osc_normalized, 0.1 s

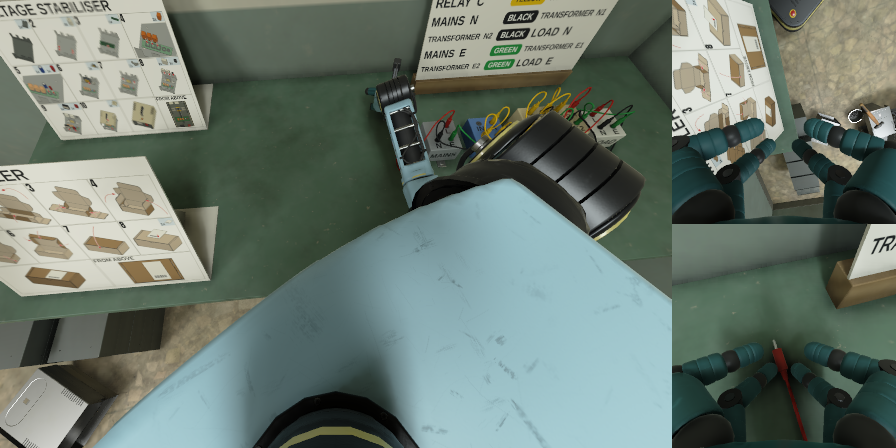R 478 -563 27, 45 -54 -71, -77 -64 1, 33, tips 19 -24 109, 19 24 109, -19 15 131, -19 -15 131. L 459 331 326, 0 0 -100, -67 74 0, 32, tips 19 24 109, 19 -24 109, -19 -17 131, -19 17 131. Base. Head -40 68. Camera 97 -36 595, 29 -25 -93, -64 -76 0

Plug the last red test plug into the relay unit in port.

[-0.019, 0.011, 0.000, -0.153, -0.124, -0.005, 0.42, 0.000, 0.000, 0.000, 0.000, 0.000, 0.000, 0.000, 0.000, 0.000, 0.000, 0.000, 0.000, 0.000, 0.000, 0.000, 0.000, 0.000, 0.000, 0.43, 0.000, 0.000, 0.000, 0.000, 0.000, 0.000, 0.000, 0.000, 0.000, 0.000, 0.000, 0.000, 0.000, 0.000, 0.000, 0.000, 0.000]
